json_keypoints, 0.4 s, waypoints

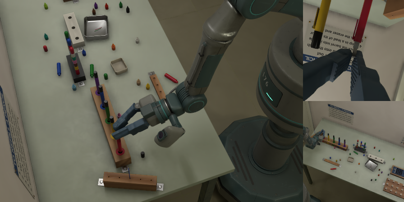R 725 113 171, 94 10 -31, -10 99 2, 5. Base. Camera 755 701 1217, -13 -54 -83, -97 24 -1
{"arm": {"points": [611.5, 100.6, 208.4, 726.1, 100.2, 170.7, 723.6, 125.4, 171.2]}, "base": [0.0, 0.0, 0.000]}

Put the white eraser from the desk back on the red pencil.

{"arm": {"points": [632.0, 102.2, 235.1, 732.6, 103.9, 168.8, 730.5, 123.8, 169.3]}, "base": [0.1, -0.1, 0.000]}
